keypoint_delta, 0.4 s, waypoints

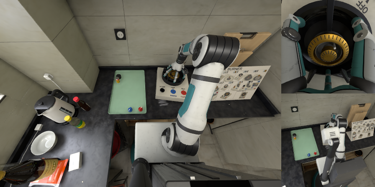R 311 651 614, -1 100 1, -90 -2 43, 158, tips 0 -89 142, 87 -27 146, 54 74 146, -54 74 146, -87 -27 146. Base. Camera 759, 0 85 53, 100 0 0

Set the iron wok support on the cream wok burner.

R500504499501499500501501500t500447454i551482443m528545443r471545443l448483443 B500500500
